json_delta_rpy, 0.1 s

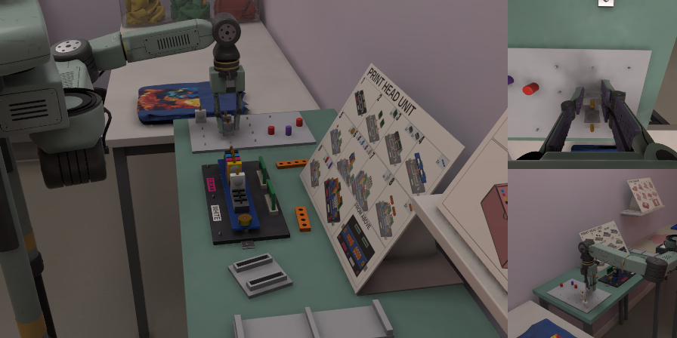R 636 308 48, 0 0 -100, -97 23 0, 29. Base. Camera 182 -994 644, 33 82 -47, 93 -38 -1

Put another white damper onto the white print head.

{"arm": {"position": {"x": -1.1, "y": -5.9, "z": 12.1}, "grip": 0.17}}
